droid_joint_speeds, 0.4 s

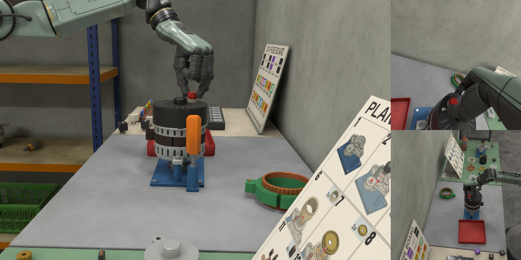R joints 9 17 92 -28 -85 48, 640 -169 197, -1 0 -100, 50 -86 0, 7, tips 21 37 149, 21 74 149, 8 52 81, -13 49 72. Torso joints 817. Base. Camera 237 -950 323, 45 86 -25, 89 -46 2

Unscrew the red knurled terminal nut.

[0.30, -0.14, 0.20, 0.81, 0.39, -1.41, 0.96, 0.001, -0.037, 0.010, -0.004, 0.027, 0.009, 0.000, 0.000, 0.003, 0.000, -0.003, 0.003, 0.000, 0.000, 0.000, 0.000]
